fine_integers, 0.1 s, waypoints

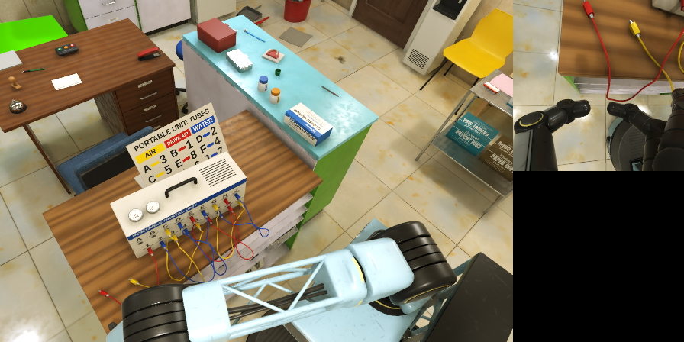R 512 505 19, 45 -19 -87, -12 -98 15, 26, tips 0 -25 158, 30 122 159, 0 24 160, -30 124 157. Base. Camera 147 449 1303, 36 -47 -80, -70 -71 9
51177,50509,1924,28754,-1213,7054,2575,0,-2509,15796,3034,12159,15941,0,2396,16027,-3034,12419,15739,0,0,0

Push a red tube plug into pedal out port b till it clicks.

51185,50546,2894,28797,-1214,7010,2497,0,-2544,15758,3034,12442,15679,0,2297,15969,-3034,12462,15682,4,0,-2
